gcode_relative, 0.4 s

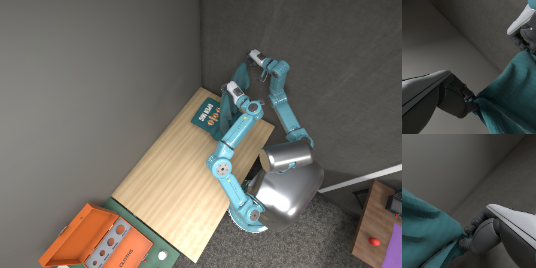R 604 -330 548, 58 -11 -81, 79 -16 59, 0, tips 15 28 123, 21 43 123, 4 44 124. L 550 -89 567, 63 -11 -76, -75 13 -64, 0, tips 16 -35 124, 22 -50 126, 4 -46 125. Base. Camera 196 435 1385, 30 -29 -91, -72 -69 -2

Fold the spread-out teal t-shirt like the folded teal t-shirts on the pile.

T1 G91 G1 X2.3 Y0.5 Z-2.9
T2 G91 G1 X2.3 Y0.4 Z-2.6 A0.2 B0.2 C0.0 S0.0
